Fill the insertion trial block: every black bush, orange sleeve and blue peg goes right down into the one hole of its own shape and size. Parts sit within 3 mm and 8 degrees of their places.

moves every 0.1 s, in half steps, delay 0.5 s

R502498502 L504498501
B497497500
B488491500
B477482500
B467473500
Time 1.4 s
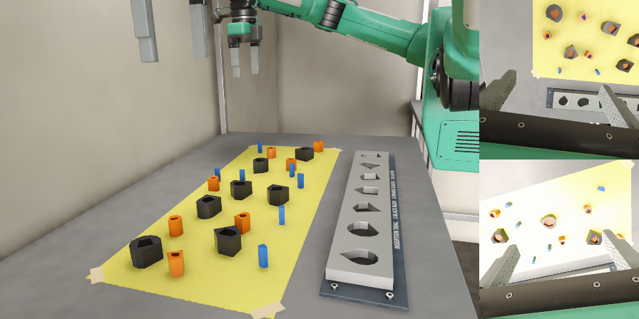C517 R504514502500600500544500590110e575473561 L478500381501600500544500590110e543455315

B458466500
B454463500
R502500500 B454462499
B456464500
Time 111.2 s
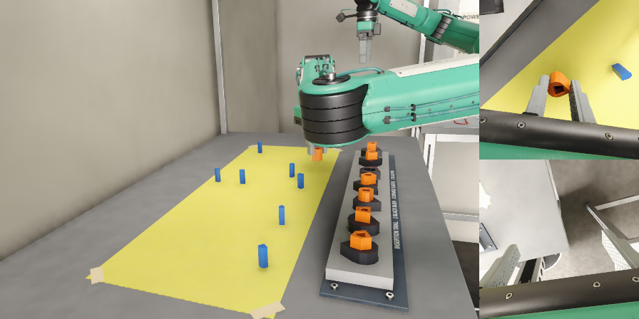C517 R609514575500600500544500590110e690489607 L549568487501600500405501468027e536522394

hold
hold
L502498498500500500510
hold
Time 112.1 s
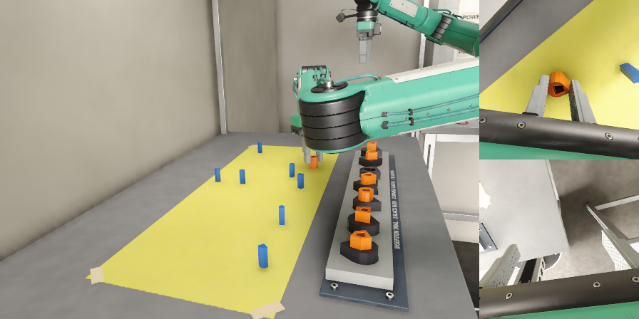C517 R609514575500600500544500590110e690489607 L547574489500600500406500465027e536525396

L502462498502442500500e498480502
L502476498500416500500
L502488498498404500500
L500490498500400500507
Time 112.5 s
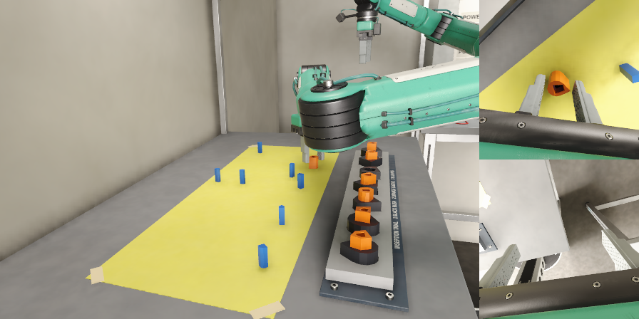C517 R609514575500600500544500590110e690489607 L547573489500600500407500464037e536525396

L502494498500402500500
L502494498500400498500
L502494498500400498500
L502496498500398500500e501504504
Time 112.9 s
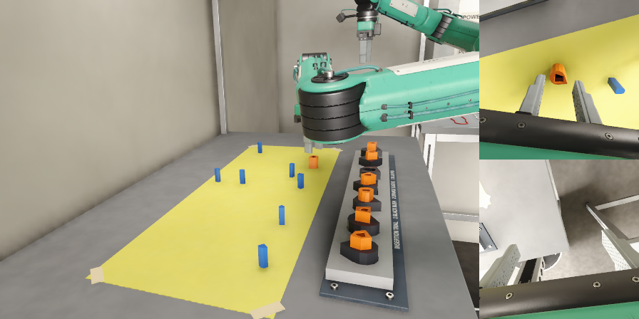C517 R609514575500600500544500590110e691489607 L548566489500600500434500425037e536521396

L502498498500400500500
L502498498500400500500
L502498498500400500500
L502498498500400500500
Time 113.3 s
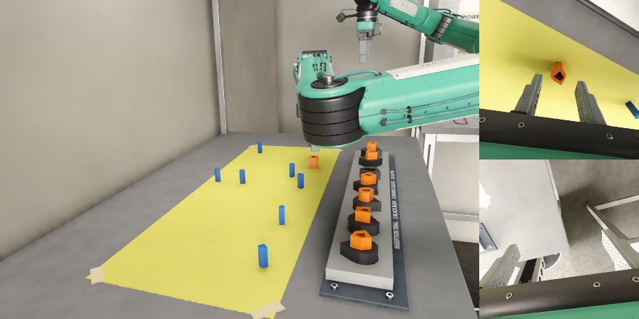C517 R609514575500600500544500590110e691489607 L548564489500600500501500400044e536523397

L500500498500400500500e501504508
L500502498500400500500
L502502500500404500500e501502504
L504506499500412498500e498486500
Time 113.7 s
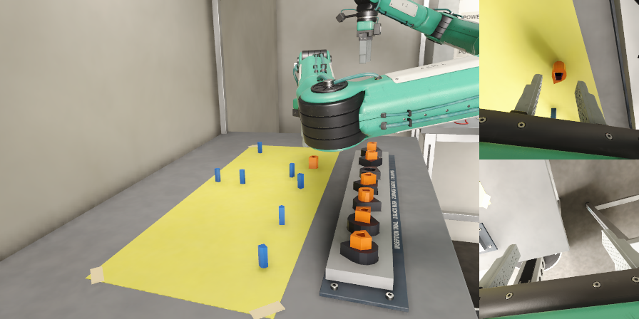C517 R609514575500600500544500590110e691489607 L548564489500600500568500427044e536524397

L502512498500432500500
L499514496500456500500
L502508498500480500500
L500500498
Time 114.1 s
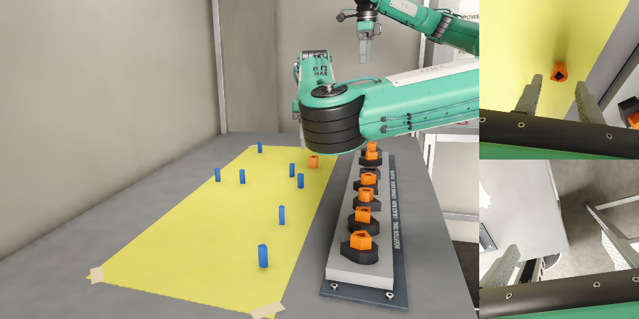C517 R609514575500600500544500590110e691489607 L548565489500600500600500491044e537526398

hold
hold
L500514498
L499526496500498500500
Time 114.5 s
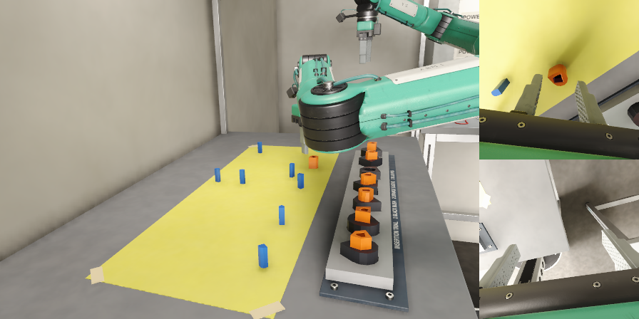C517 R609514575500600500544500590110e691488607 L548567489500600499595500532044e537525397

L499530496
L500522498
L500514498
L502506498502500500460
L502502498502500500460
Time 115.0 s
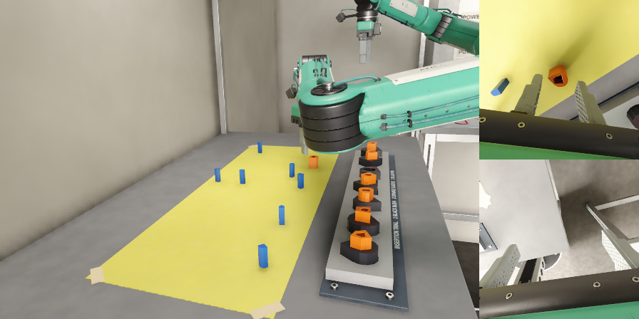C517 R609514575500600500544500590110e691488607 L548568489500600499594500534044e537526397

L502500498500500500460
hold
L501496496500502500500
L508478486500508500500
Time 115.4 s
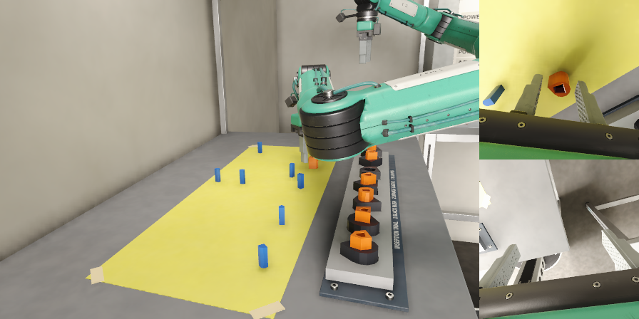C517 R609514575500600500544500590110e691488607 L547573489500600499594500535044e537529397

L519460470500516500500e494474479
L538456441500530500500
L556458413500546500500
L564464398500554500500
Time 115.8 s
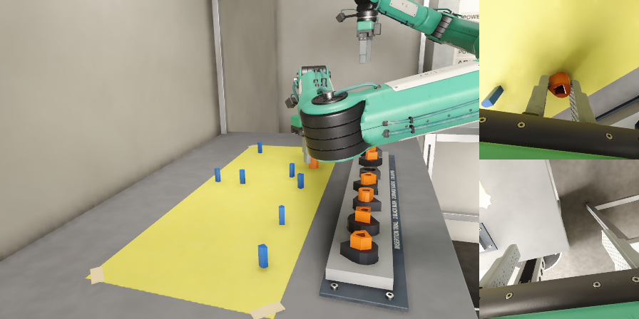C517 R609514575500600500544500590110e691488607 L547574489500600499594500535027e537529397

L567468393500558498500
L566476399500556498500
L559482409498550500500
L546496427498540500500
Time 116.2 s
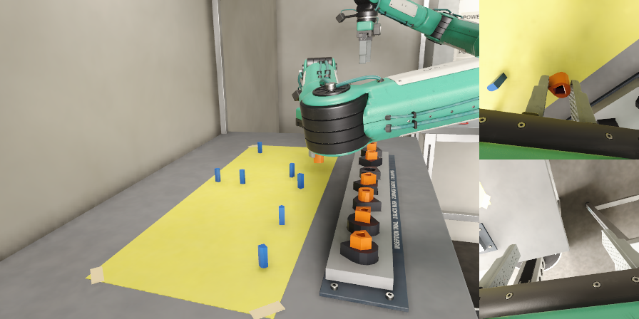C517 R609514575500600500544500590110e691489607 L550569485500600500596500527027e537525391

L530506452498526498500
L516508475500514498500
hold
hold
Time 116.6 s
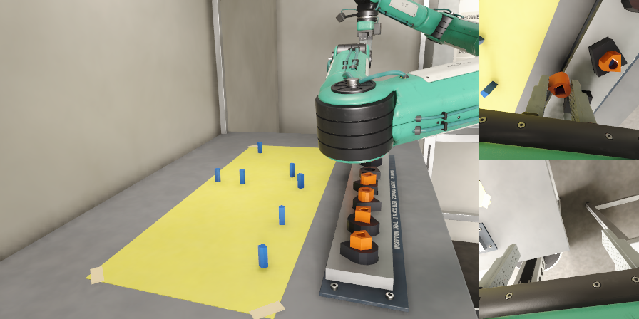C517 R609513575500600500544500590110e691489607 L563562464500600500599500488027e539522373

L502498500
hold
hold
L502504500
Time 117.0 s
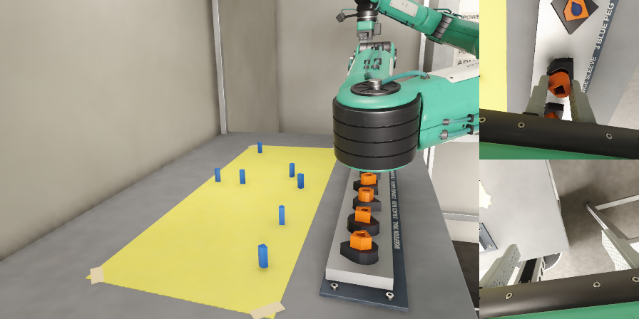C517 R609513575500600500544500590110e690489607 L572561451500600500593500463027e541522364

L502510502
L502514502
L502516500
L502520498
L502524498
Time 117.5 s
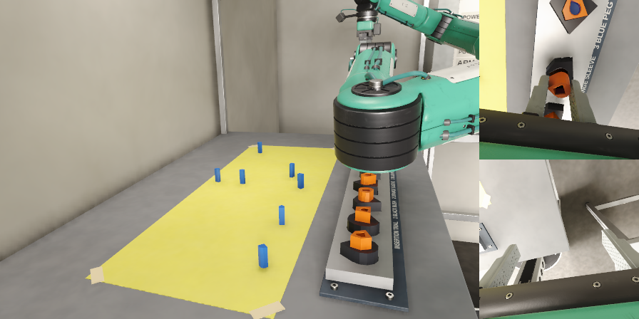C517 R609514575500600500544500590110e690489607 L572562451500600500593500463027e541522364

hold
hold
L502502498500500502510
hold
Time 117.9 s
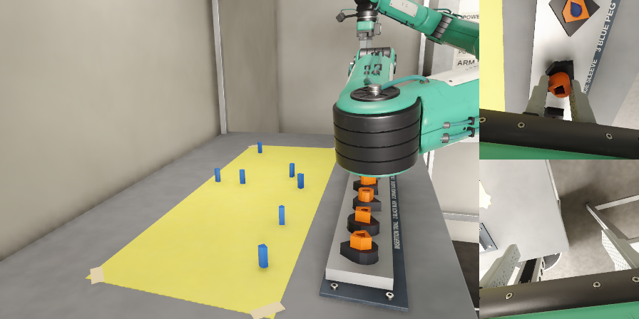C517 R609513575500600500544500590110e690489607 L572564451500600500593500463027e542524364

hold
hold
L500492500
L498470500
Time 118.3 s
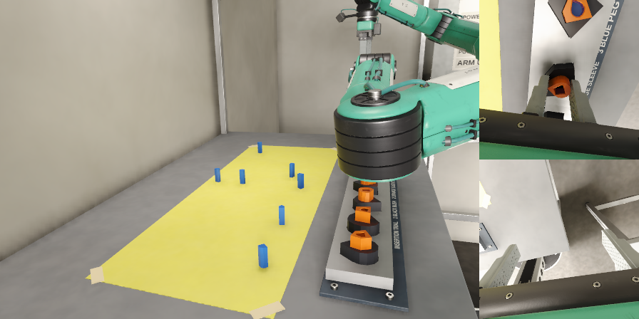C517 R609513575500600500544500590110e690489607 L572567451500600500593500463027e542525364

L490448500500504500490e494468501
L461450499500514500500
L429470500500526500500
L401492501500536498500
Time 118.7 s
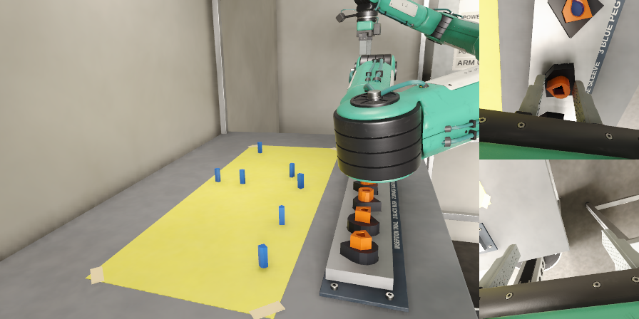C517 R608514575500600500544500590110e690489607 L572567451499600500593501463037e542525364

L385510504500542500500
L383522504500544500500
L395526502498540502500
L421528499498530502500
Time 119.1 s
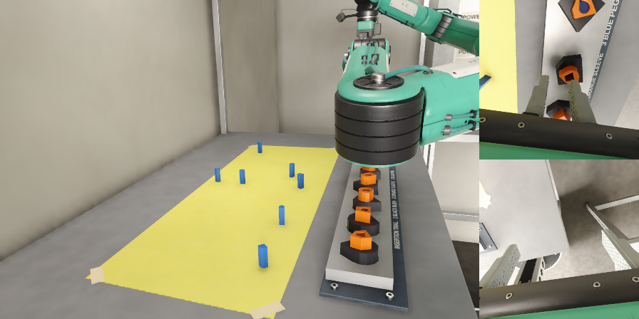C517 R609514575500600500544500590110e690488607 L566559451499600500590501456027e541520363

L449530501500518502500
L476520500500510502500
L494506499
hold
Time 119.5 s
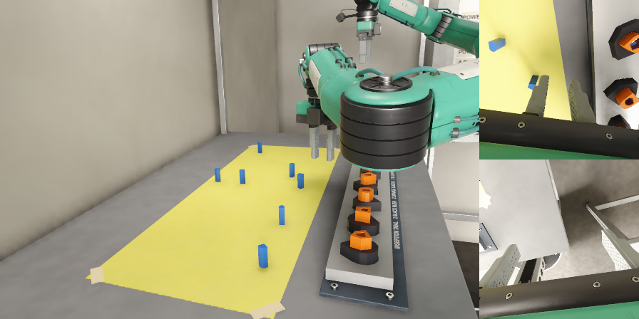C517 R608514575500600500544500590110e691489607 L542561453501600500573499431027e543520360

hold
hold
L500514500500498500500e500500498
L500528500
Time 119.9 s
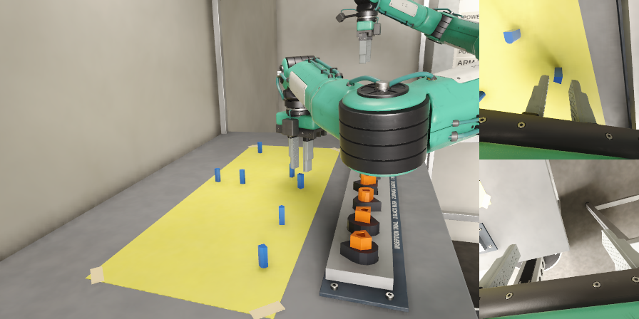C517 R608514575500600500544500590110e691489607 L533566453501600499564499423027e543522361

L500530500500498500500
L502522500
L502514498
L502506498500500500473
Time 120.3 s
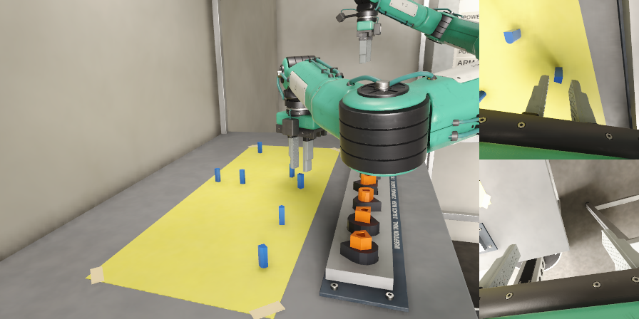C517 R609513575500600500544500590110e691488607 L533566453500600499563499423027e543522361

L502502498
L502500500
hold
L504496499502498500500
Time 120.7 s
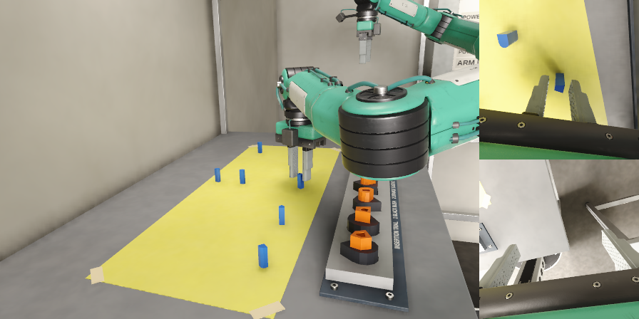C517 R608514575500600500544500590110e691489607 L532572453500600499564499424027e543524361

L514480498502492502500
L530460497500482502500
L560448496500462500500
L588448495500442498500
L606452494500430500500
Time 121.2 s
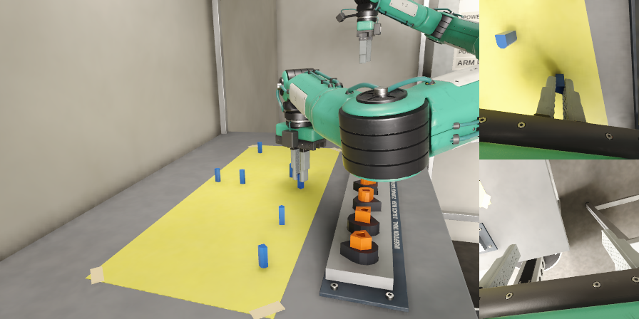C517 R609513575500600500544500590110e691489607 L532573453500600499564499424010e543524361

L610456493500428498500e493486509
L606462492500430498500
L594470494500436498500
L572488496500452498500
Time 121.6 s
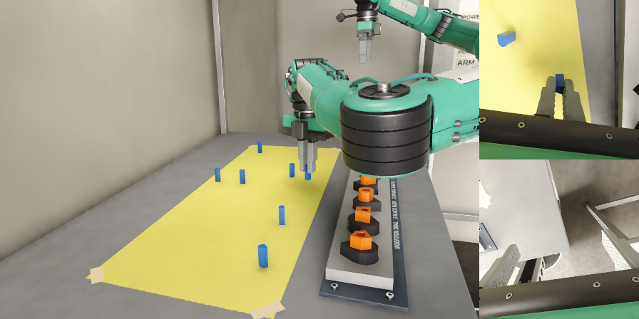C517 R608513575500600500544500590110e691489607 L537568453499600499572500430010e543522360

L548502496500468498500
L526506498500484498500
hold
hold
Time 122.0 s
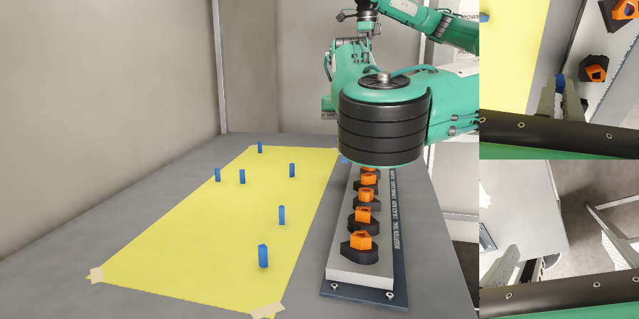C517 R609513575500600500544500590110e691488607 L561557451499600500598501479010e542519362

hold
L500502498500498502500
L502508498
L502514498
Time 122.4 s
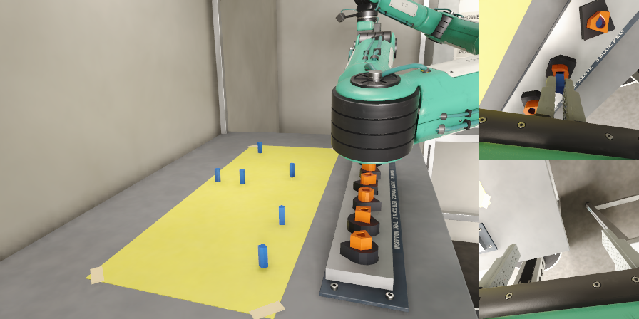C517 R609514575500600500544500590110e691488607 L572556451500600499600500505010e541520365

L502516498
L500518498
L502520500
L502514500
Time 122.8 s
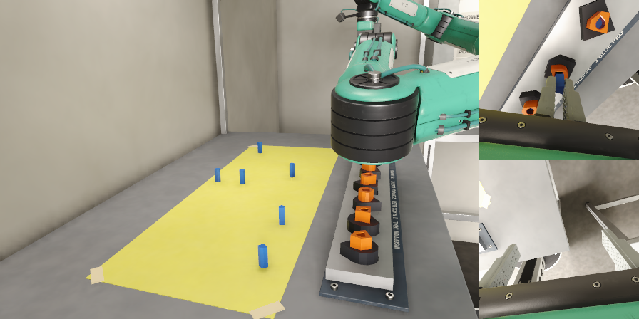C517 R609514575500600500544500590110e691488607 L572557451500600499600500506010e541520365

hold
hold
L502502498502498500510
hold
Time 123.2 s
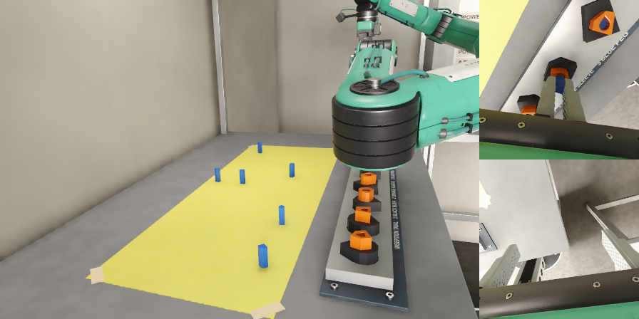C517 R609514575500600500544500590110e691488607 L572561451500600499600501506010e541522365

L500502498500500500500
hold
L502494500
L500472500
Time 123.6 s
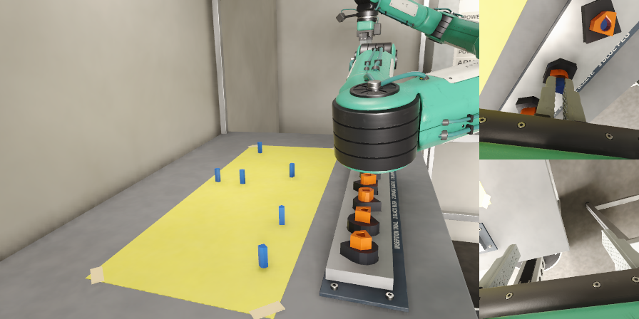C517 R609514575500600500544500590110e691488607 L572562451500600499600500506010e541523365

L494452503500504500500
L472456515500516500500
L446474528500528500506
L422496540500540500500
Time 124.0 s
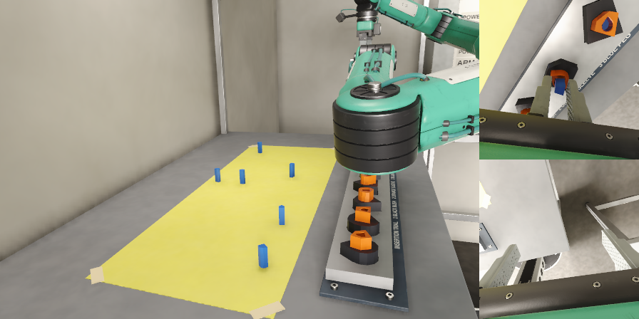C517 R608514575500600500544500590110e691488607 L572562451500600499600500506020e541523364

L407514549500548500500e492504526
L401524551500552500500e491506532
L401528551500552502500e491506540
L407530548500548502500e491508542
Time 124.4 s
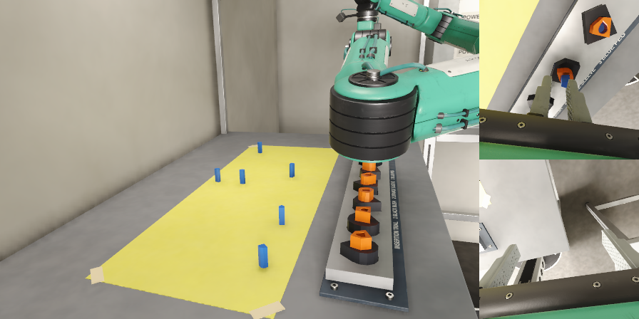C517 R609513575500600500544500590110e691488607 L569555452500600499600500501020e540519366

L414530545502544502500
L435530534502534502500
L459530519501522504500
L481520509
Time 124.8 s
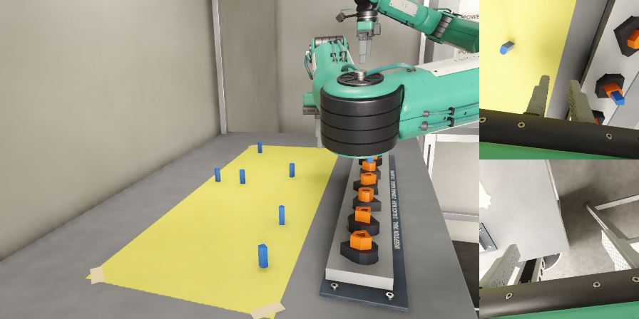C517 R608514575500600500544500590110e691488607 L548558464501600499593499464026e539520372

hold
hold
L502498498500500500500
hold
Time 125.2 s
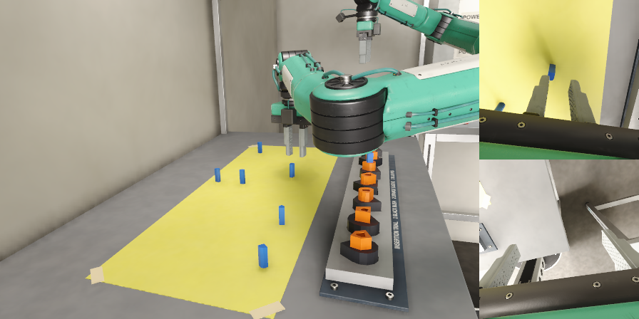C517 R608514575500600500544500590110e691489607 L533564472501600499581499441026e537521380

L500500498
L502514498500502500500
L501526496
L501528496
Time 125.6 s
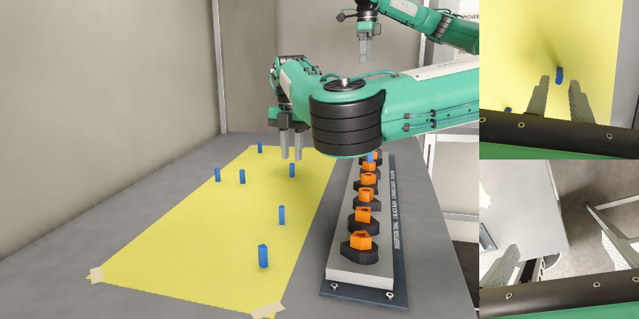C517 R609513575500600500544500590110e691489607 L531566474499600499578500438026e537522381

L500522498
L502516500
L502508500502500500474
hold
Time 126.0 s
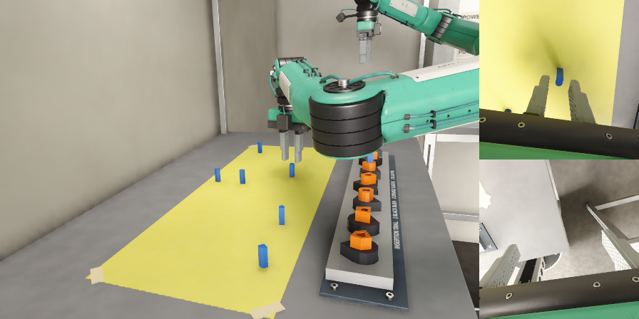C517 R609514575500600500544500590110e691489607 L531569473500600499578499437026e537523381

hold
hold
L501494496500502500500
L506480485500508500500
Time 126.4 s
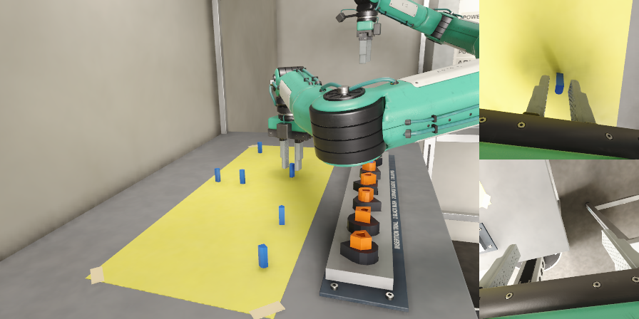C517 R609514575500600500544500590110e691489607 L530573473500600499578500437025e538525381

L513464469500516500500
L526458439500534500500
L537462410500550500500
L543466395500558500500e527478398
L546470389500562498500e535472397
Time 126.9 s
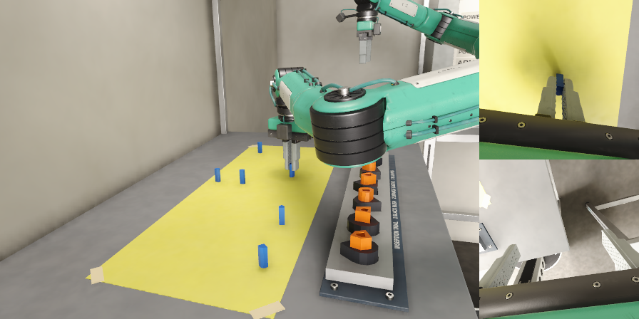C517 R609514575500600500544500590110e691489607 L530573473500600500577500436008e538526380

L546472389498564498500
L546474389500564498500
L546476389500564498500
L548476388500562500500
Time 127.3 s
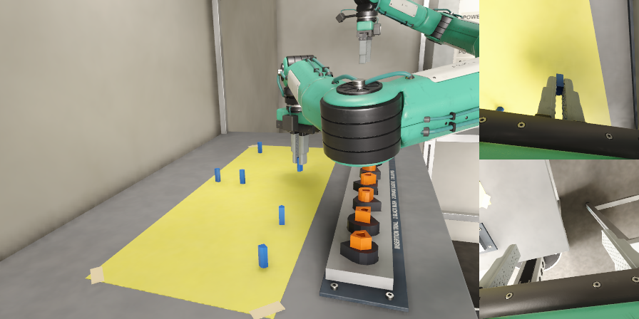C517 R609514575500600500544500590110e691489607 L535565462499600500560500420008e540522369

L545480395498560500500
L540484404498554498500
L532498426500542498500
L520508452500528500500
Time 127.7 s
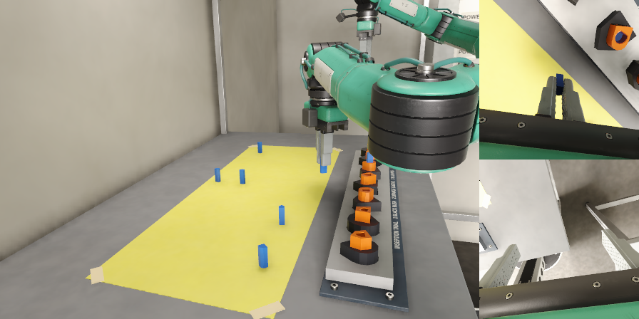C517 R609514575500600500544500590110e691489607 L544559438500600500518500402008e549517346

L510508476500516500500
L505502491
hold
hold
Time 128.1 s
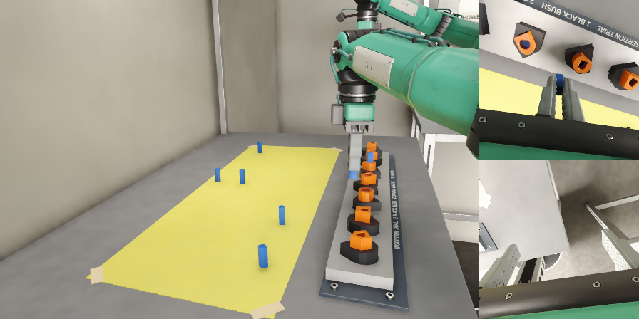C517 R609513575500600500544500590110e690489607 L553555416500600500475500403008e566513325

hold
hold
hold
hold
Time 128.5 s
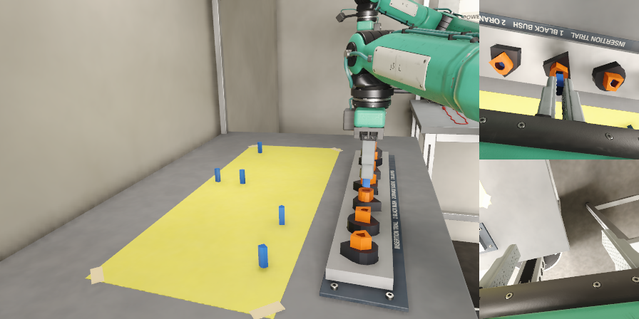C517 R608513575500600500544500590110e690489607 L556557410500600500462500408008e573511318

hold
L502502502498496498500
L502508502
L500512502
L500514500500498500500
L502518500
L502522500
L502516500
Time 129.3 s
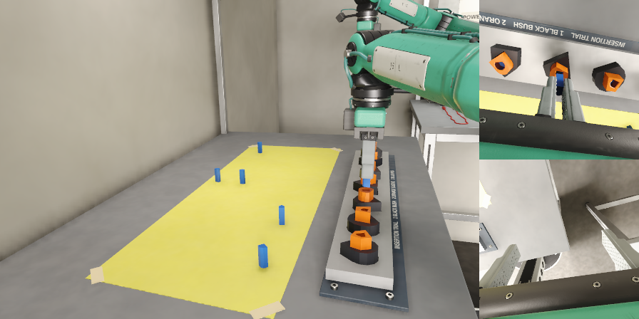C517 R608513575500600500544500590110e690489607 L556557410501600500463500407008e572512319

hold
hold
L502500498500500500510
hold
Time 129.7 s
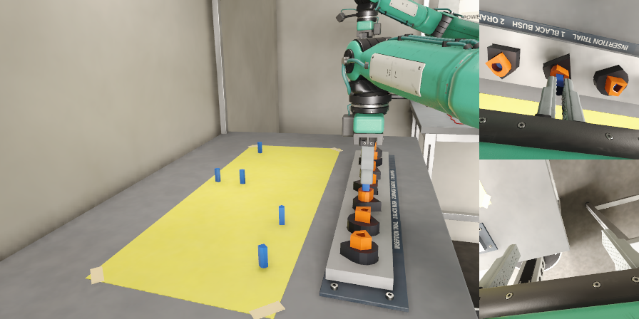C517 R609513575500600500544500590110e690489607 L556560410501600499465500406008e572512319

L502500500
hold
L500486502
L498462502
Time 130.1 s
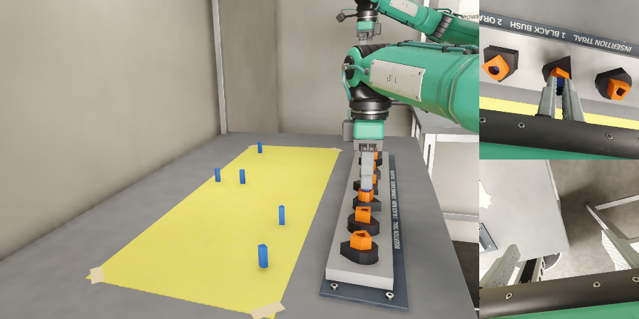C517 R609513575500600500544500590110e690489607 L556562410501600499465500406008e572513319

L483456517
L457468544e447500546
L434488566500500500509
L418500579
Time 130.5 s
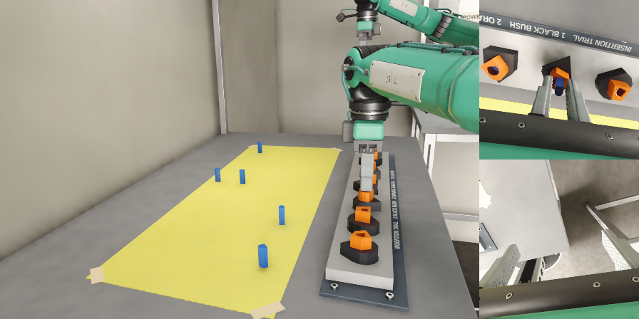C517 R608513575500600500544500590110e690489607 L556562410501600499465500406018e572513319

L415510584
L413514586500502502500
L413514586
L411514586
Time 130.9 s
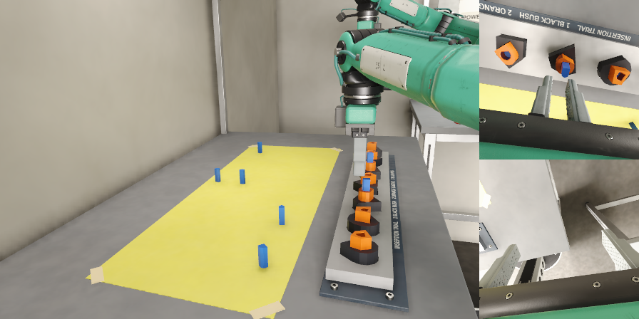C517 R609513575500600500544500590110e690489607 L552556414501600499465500406018e566512324

L411514586e454504597
L413514586
L413514586503500504500
L418518579
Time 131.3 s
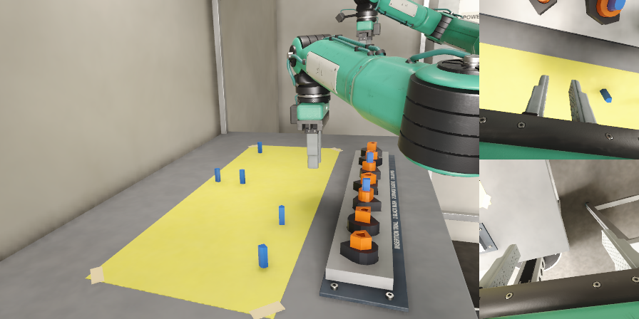C517 R608514575500600500544500590110e690489607 L536557430502600499465500406027e551516342

L430522565
L449526547
L472522525
L489512508
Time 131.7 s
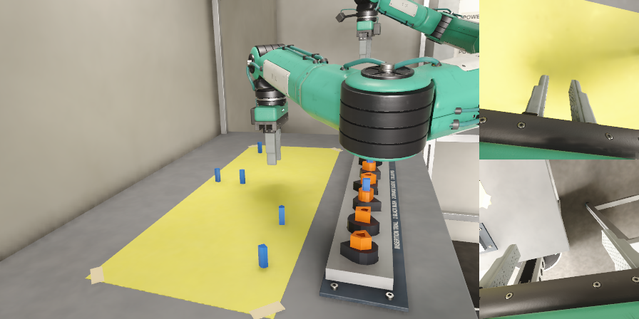C517 R608513575500600500544500590110e690489607 L514560451502600499464499407027e541517363

L498502498
hold
hold
hold
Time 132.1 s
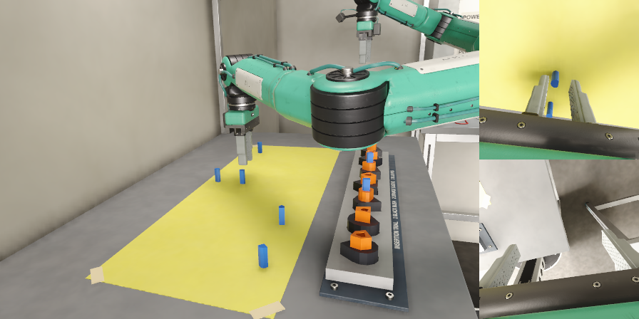C517 R608514575500600500544500590110e691489607 L500565465501600499464500407027e537519380

L502514498500502500500
L502528498
L502530500
L500522500
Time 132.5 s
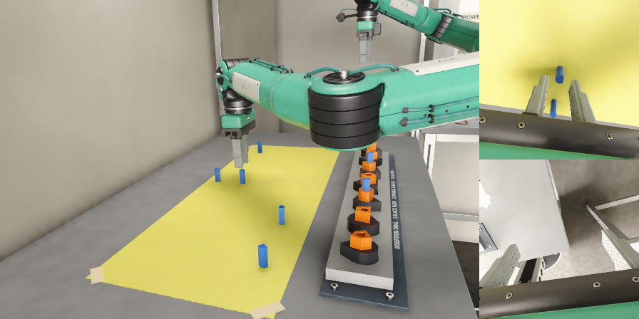C517 R609513575500600500544500590110e691489607 L498566467500600500464500407027e537520382

L502514498
L502508498500500500472
hold
hold
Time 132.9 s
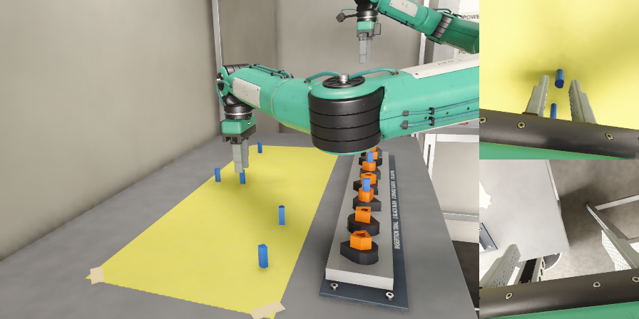C517 R609514575500600500544500590110e691489607 L498570467500600500463500407027e537521382

hold
L504496497500498500500
L515480491500490500500
L533462480500476502500e502484475
